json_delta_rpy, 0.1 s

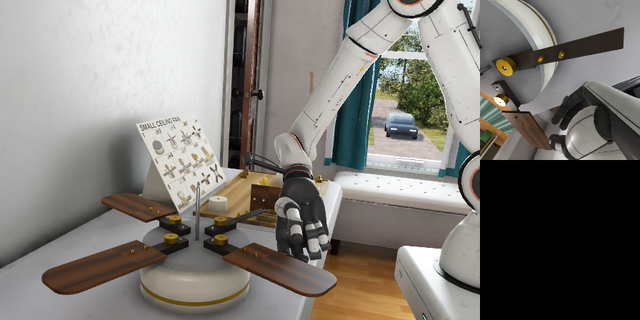R 395 5 107, -8 100 1, -5 1 -100, 18, tips 21 46 177, 34 86 177, 8 86 177, -14 57 93, -30 56 83. Base. Camera 439 728 432, 9 -97 -23, -99 -10 5

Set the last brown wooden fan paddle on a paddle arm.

{"arm": {"position": {"x": 2.8, "y": -3.3, "z": 3.0}, "rotation": {"roll": -5.0, "pitch": 4.8, "yaw": 1.9}}}
